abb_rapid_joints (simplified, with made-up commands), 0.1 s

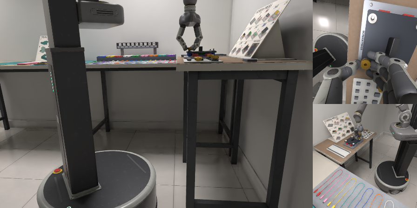R joints 14 32 3 117 -12 36 15, 528 -92 916, 1 0 -100, 84 -54 1, 24, tips 0 -23 176, 30 15 176, 0 24 179, -30 15 177. Torso joints 816. Base. Camera -254 -997 909, 51 82 -26, 85 -53 -2
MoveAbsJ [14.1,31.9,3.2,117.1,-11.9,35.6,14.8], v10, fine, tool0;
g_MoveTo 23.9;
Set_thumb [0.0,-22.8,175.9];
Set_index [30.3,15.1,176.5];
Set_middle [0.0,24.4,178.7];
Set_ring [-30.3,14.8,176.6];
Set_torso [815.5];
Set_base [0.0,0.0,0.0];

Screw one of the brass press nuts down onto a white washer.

MoveAbsJ [7.4,32.0,-4.2,116.8,-4.8,35.7,36.6], v300, fine, tool0;
g_MoveTo 9.4;
Set_thumb [0.0,-14.7,173.1];
Set_index [30.3,15.6,176.5];
Set_middle [0.0,12.9,175.7];
Set_ring [-30.3,14.7,176.6];
Set_base [0.2,0.0,0.0];
